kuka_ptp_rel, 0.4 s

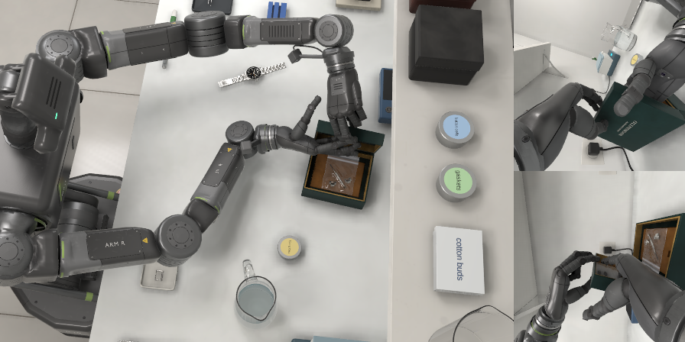R joints 83 -14 -92 56 -38 -70 -128, 686 187 918, 64 54 55, 75 -58 -31, 96, tips 15 -6 124, 22 115 120, 4 131 118, -17 145 97, -28 101 104. L joints 94 26 -43 48 103 -77 -92, 729 159 923, 50 -32 -81, 17 95 -27, 25, tips 15 -30 123, 24 -70 126, 7 -70 124, -10 -43 56, -22 -42 51. Torso joints 135. Camera 566 -466 2124, -3 39 -92, 99 10 1

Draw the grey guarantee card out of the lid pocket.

R: PTP_REL {A1 -0.98, A2 -1.31, A3 0.77, A4 -2.17, A5 -1.97, A6 -1.24, A7 4.93}
R: GRIP(95.9)
L: GRIP(9.8)
